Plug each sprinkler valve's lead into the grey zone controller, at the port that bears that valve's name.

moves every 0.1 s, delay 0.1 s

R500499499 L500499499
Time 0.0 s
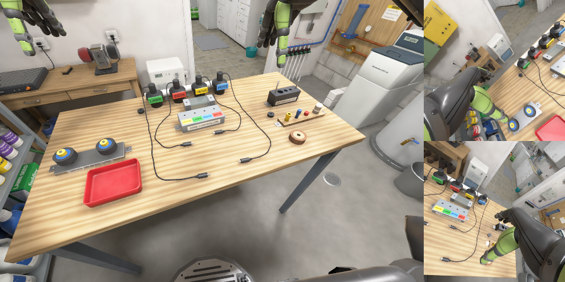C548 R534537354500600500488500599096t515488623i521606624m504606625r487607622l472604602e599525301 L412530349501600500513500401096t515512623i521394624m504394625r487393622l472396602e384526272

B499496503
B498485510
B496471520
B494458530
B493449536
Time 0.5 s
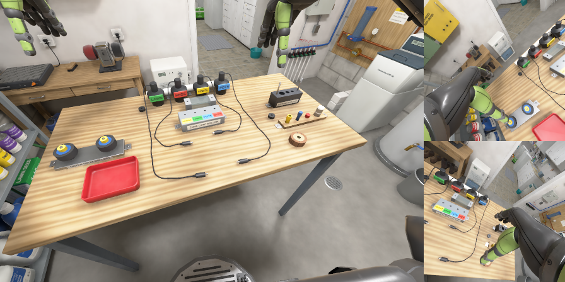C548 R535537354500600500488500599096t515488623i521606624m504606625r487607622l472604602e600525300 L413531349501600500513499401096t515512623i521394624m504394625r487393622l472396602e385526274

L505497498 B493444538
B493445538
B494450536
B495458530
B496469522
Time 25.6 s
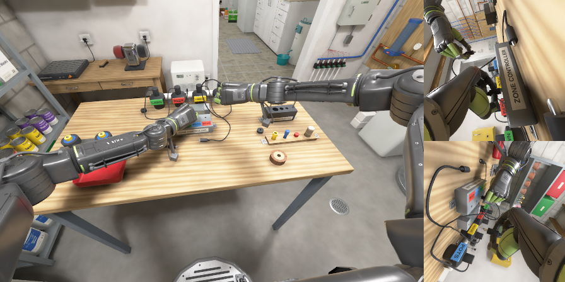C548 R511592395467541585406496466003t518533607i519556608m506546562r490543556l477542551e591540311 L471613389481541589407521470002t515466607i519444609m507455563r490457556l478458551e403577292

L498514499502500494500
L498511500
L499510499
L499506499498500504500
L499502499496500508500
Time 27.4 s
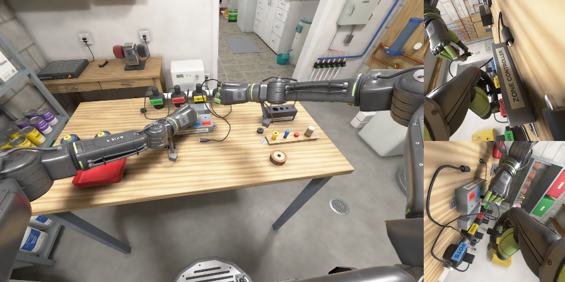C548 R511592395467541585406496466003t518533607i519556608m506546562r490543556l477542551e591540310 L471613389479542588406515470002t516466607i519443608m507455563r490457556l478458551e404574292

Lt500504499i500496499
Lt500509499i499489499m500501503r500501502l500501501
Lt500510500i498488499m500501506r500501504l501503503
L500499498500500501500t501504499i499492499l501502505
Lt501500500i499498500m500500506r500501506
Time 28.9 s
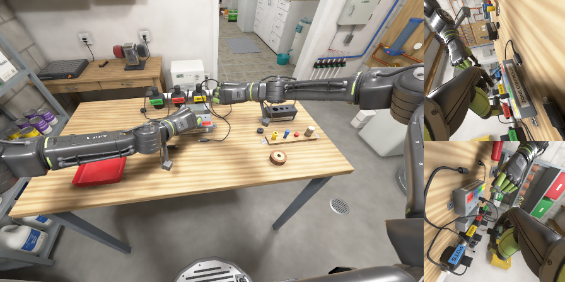C548 R508591393464541584408496462003t518533607i519556608m506546562r490543556l477542551e590538310 L473605371484550585404511475015t517474606i517432608m507457574r490459566l478461559e395561289

R462490485500484500500e475496510 L463473508503511503500e479468482
R460502492500484500500e468508515 L460479517504511503500
R466519500500487500500 L461486523504511503500
R475530506500492500500 L463492526505511503500
R484534507500496500500 L469498524504509503500
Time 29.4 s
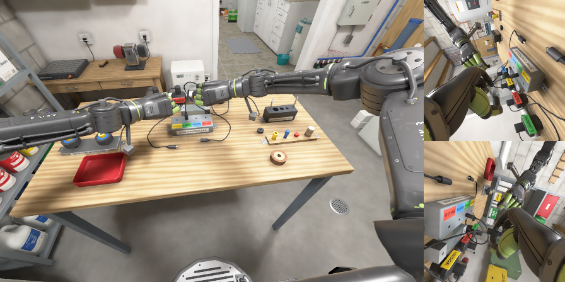C548 R489590388443541571421496439003t518533607i519556608m506546562r490543556l477542551e577538316 L456592377499545589400507495015t517474606i517432608m507457574r490459566l478461560e386546280

R491527506 L477500520503507503500
R496519503 L486499512502505502500
R498512501 L495500504
R499506500t501513493i503485492
L501498499501500500500
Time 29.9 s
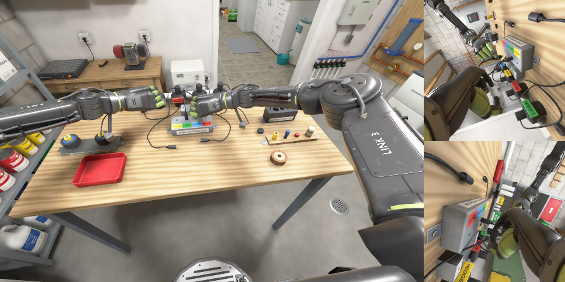C548 R483604391441541569423496436003t518533607i519556608m506546562r490543556l477542551e568550319 L445592385508541591400503507015t517474606i517432608m507457574r490459566l478461560e387546281

hold
hold
hold
R501499499
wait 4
L502499499
hold
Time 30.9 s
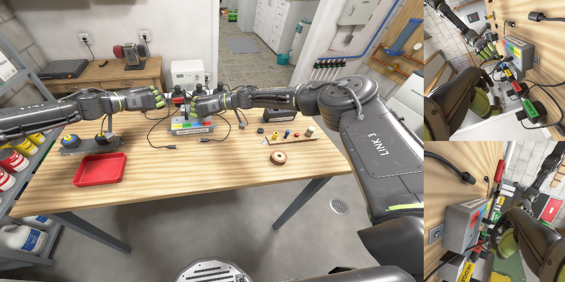C548 R483605391441541569423496436003t518533607i518556609m506546562r490543556l477542551e568551319 L445592386508540591400503507015t517474606i517432608m507457574r490459566l478461560e387546281

hold
hold
R501501498499500499500
R501504497498500499500
R500505497498500499500
R500506498498500498500e496506501
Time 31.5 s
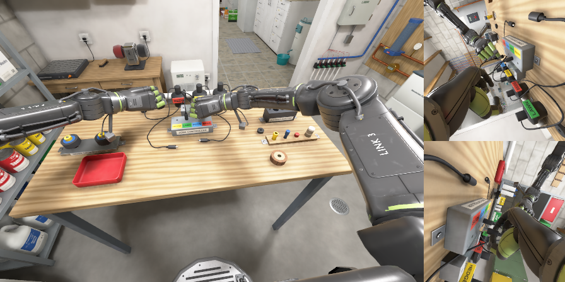C548 R483606391441542569423496436003t518533607i518556609m506546562r490543556l477542551e567551319 L445592386508540591400503508015t517474606i517432608m507457574r490459566l478461560e387546281

R500505498
R500503498
R500502499
R501503499499500501500
R502504499497500503500
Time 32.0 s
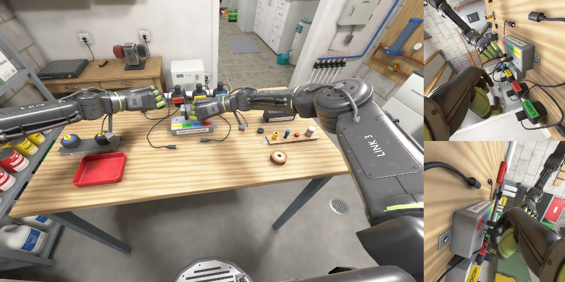C548 R483609390442545568423496436003t518533607i518556609m506546562r490543556l477542551e567552320 L445592386508540591400503507015t517474606i517432608m507457574r490459566l478461560e387546281

R502506500496500505500
R502507500496500506500t502516491i504482489
R502509500495500505500t502518489i504480486m500499501
R502510500495500505500t503521487i505478484
R502512499495500505500t504523486i506476482
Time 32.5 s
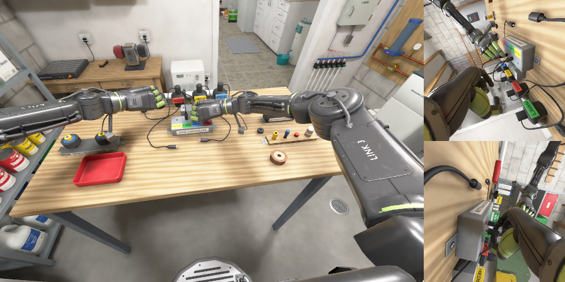C548 R483611391438544565424485437002t517534606i518556609m506545562r490543556l477542551e566558320 L445592386508540591400503507015t517474606i517432608m507457574r490459566l478461560e387546282

R502513498495500505500t505525484i506474480
R501515498496500504500t506525483i507473479
R501514498497500502500t506525483
R501510499499500500500
R501506499502500496500
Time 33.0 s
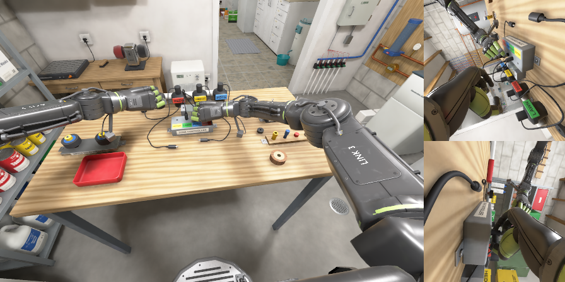C547 R483613391434543562426474438001t513535606i518557609m506545563r490543556l478542551e564563320 L445592386508540591400503507015t517474606i517432608m507457574r490459566l478461560e387547282

R501502499505500493500
R501499499506500493500
R502497499506500493500
R502497499504500496500
hold
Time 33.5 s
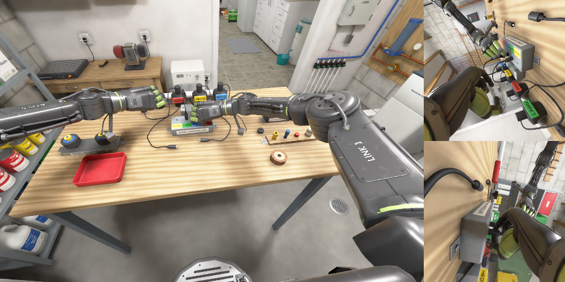C548 R483612391438545565424486437001t515535606i518557609m506545563r490543556l478542551e566558320 L445592386508540591400503508015t517474606i517432608m507457574r490459566l478461560e387546282

hold
hold
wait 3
Rt505523484i506475481m500500501l501500501 L501499496497497498500
Rt503512492i503488491m500499505r500499502l501499504 L500500492494495495500
R503498499t502497499i500505498m500501507r500498505l501498506 L500501489491492492500
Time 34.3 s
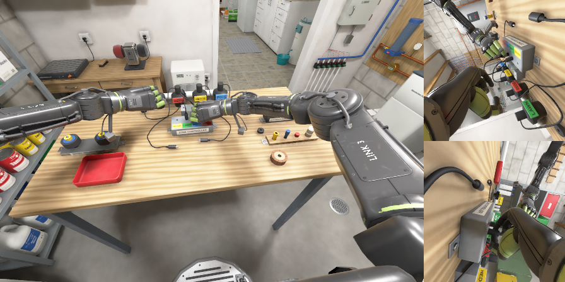C548 R483612390439544565424488437001t516535606i518557609m506545563r490543556l478542551e566558320 L445592385507542591400505506015t517474606i517432608m507457574r490459566l478461560e387546281

R504497497t501491501i499511499m500499509r500498505l501498507 L499501487490490491500
R510495489499500498500t501490501i499511499 L499501486489490490500
R518492480497500497500t500492501i499509500r500500502l501499503 L499501486489490490500
R525486473495500495500t500498500i500503500m500500502r500500502 L500501486488490490500
R529483469493500494500i500499500r500500502 L499502487488489490500
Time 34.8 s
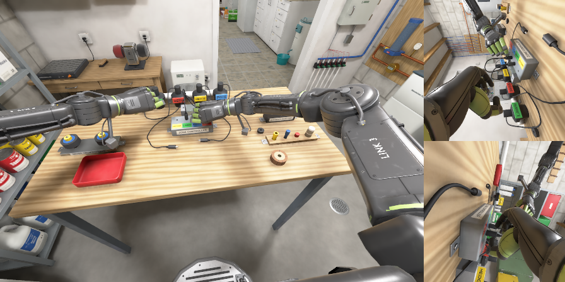C548 R487610386440547565423488437016t517525607i517569607m506543573r490541562l479539558e573553318 L444594378501558582403521486015t517474606i517432608m507457574r490459566l478461560e384543277

R525483474490504497500r500500502 L499502488489489489500
R519487481487509500500r500500502 L499504488489490489500
R513491488486511502500 L499504488488490490500
R510494492486512504500r500499501 L498503488488489490500
R508495493487513504500r500499501 L499503488489489490500
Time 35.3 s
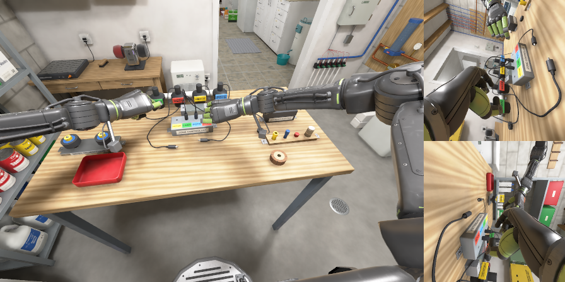C548 R499604375449561560416480449015t517525607i517568607m506544574r490541565l479539559e587541312 L443597372499574567414534462015t517474606i517432608m507457574r490459566l478461560e382540275

R508495494488513504500 L500504489489490490500
R508495495489512505500 L500503489488490490500
R507497495488512505500 L499504489488490490500
R507498495488513504500 L500504490489490490500
R507497496488513504500 L500506490489489489500
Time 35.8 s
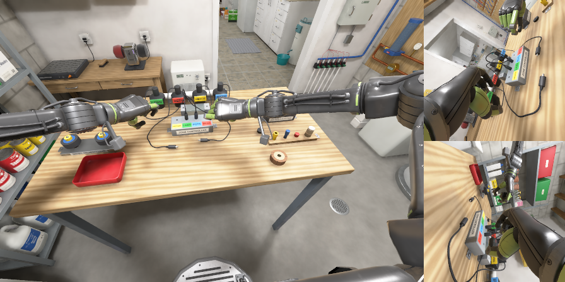C548 R503603372456571556410463477015t517525607i517568607m506544574r490540566l479539559e594540309 L443600365504587549431538438015t517474606i517432608m507457574r490459566l478461560e381538273

R506497496488513505500 L500506491488489489500
R506497496489512505500 L500506491488490490500
R506498496489512504500 L501505492489490490500
R506498496488513504500 L501507492489489490500
R506498496488513505500 L501507492488489490500
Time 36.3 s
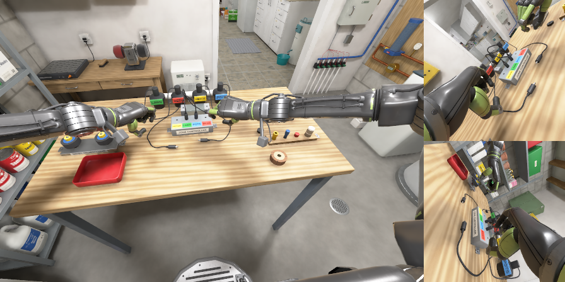C548 R507602370463579548412453508015t517525607i517568607m506544574r490540566l479539559e600543305 L443604360514594531453534418015t517474606i517432608m507457574r490459566l478461560e380539272

R505498497489513505500 L502508492488490490500
R504500497489513505500 L503508493489490490500
R504501497488513505500 L503509494489490490500e503500504
R503501497488512504500 L503509495489490489500
R503500497488512504500 L504510496489489489500
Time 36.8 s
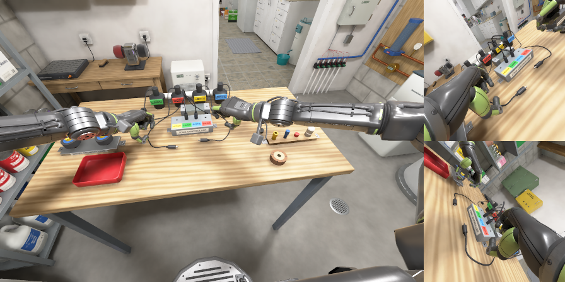C548 R509603368466586538423451540015t517525607i517568607m506544574r490540566l479539559e606552301 L445609356528595514476521405015t517474606i517432608m507457574r490459566l478461560e380539272

R502501497489513505500 L505511497488489490500
R502503498489514505500 L506512498489490491500
R501503498488513504500 L505510499491492492500
R500503498488512504500 L504508499493494494500
R500504498489513505500 L503504499496497497500
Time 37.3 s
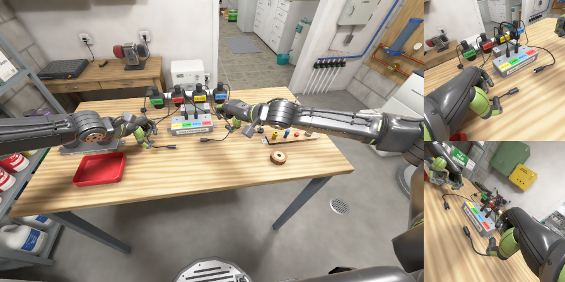C548 R511604367466590527440457568015t517525607i517568607m506544574r490540566l479539559e607559300 L448615355544590502497503400015t517474606i517432608m507457574r490459566l478461560e382542275

R499505497489513505500 L501501499499499499500
R498506497488513504500
R498506498488513504500
R497507498488512505500
R497508498488512505500
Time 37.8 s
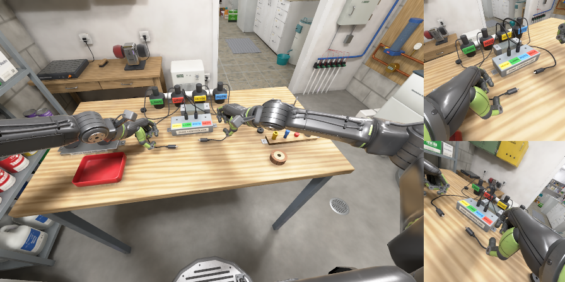C548 R510608366463592515463470588015t517525607i517568607m506544574r490540566l479539559e605564301 L448616355547588500500500400015t517474606i517432608m507457574r490459566l478461560e382543276

R496508498488513504500
R495509498488513504500
R495510499489512504500
R495509499489512504500
R495508498491510504500
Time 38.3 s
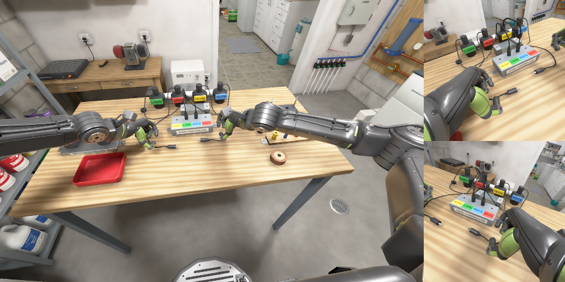C548 R507613365457590504487489599015t517525607i517568607m506544574r490540566l479539559e600568304 L448616355547588500500500400015t517474606i517432608m507457574r490459566l478461560e382543276

R495506498493508503500
R498503499
R500501499499501500500
hold
hold
